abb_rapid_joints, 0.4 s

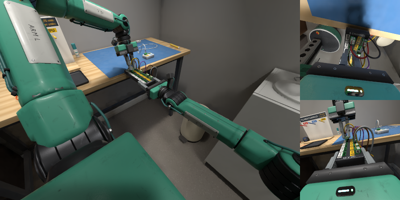R joints 77 -22 -93 68 -108 -4 6, 440 499 865, -2 100 2, 100 2 0, 70. L joints 0 130 -26 91 -27 76 -112, 427 604 905, 0 -36 -93, 100 1 0, 14. Torso joints 411. Camera 108 69 1209, 48 57 -66, 77 -64 0
T_ROB_R: MoveAbsJ [76.9,-22.0,-93.4,67.7,-108.1,-4.4,6.2], vmax, fine, tool0;
T_ROB_R: g_MoveTo 69.8;
T_ROB_L: MoveAbsJ [-0.4,129.9,-25.7,91.1,-26.7,76.0,-111.8], vmax, fine, tool0;
T_ROB_L: g_MoveTo 13.8;
Set_torso [410.9];

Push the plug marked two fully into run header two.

T_ROB_R: MoveAbsJ [76.8,-22.1,-93.4,67.7,-108.2,-4.8,6.1], vmax, fine, tool0;
T_ROB_R: g_MoveTo 59.9;
T_ROB_L: MoveAbsJ [-0.8,129.2,-26.0,91.3,-27.1,75.0,-111.5], vmax, fine, tool0;
T_ROB_L: g_MoveTo 0.0;
